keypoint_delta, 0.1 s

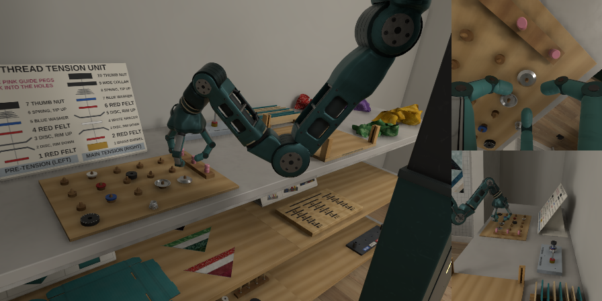R -76 365 797, 1 100 0, 74 0 -67, 47, tips 0 -32 136, 27 16 136, -28 16 136. Base. Camera 431, 3 37 93, 100 -9 0

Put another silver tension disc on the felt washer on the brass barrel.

R501518500501500497494500503i500500500m500500500 B500500500
